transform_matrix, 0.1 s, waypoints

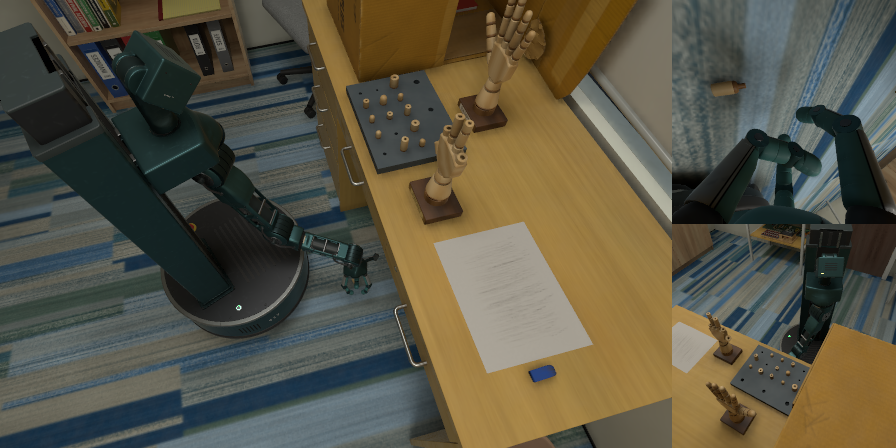R 323 -340 91, -20 -40 -89, -57 -70 44, 38, tips 0 30 106, 22 13 153, -22 13 153. Base. Camera -1 -719 1512, 26 41 -87, 81 -59 -3
matrix: 0.800 -0.566 -0.199 0.323 -0.593 -0.698 -0.401 -0.340 0.088 0.439 -0.894 0.091; gripper: 0.038; thumb: 0.000 0.030 0.106; index: 0.022 0.013 0.153; middle: -0.022 0.013 0.153
base: 0.000 0.000 0.000

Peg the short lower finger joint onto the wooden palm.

matrix: 0.886 -0.432 -0.167 0.335 -0.458 -0.763 -0.457 -0.310 0.069 0.481 -0.874 0.080; gripper: 0.037; thumb: 0.000 0.029 0.106; middle: -0.023 0.012 0.153
base: 0.000 0.000 0.001
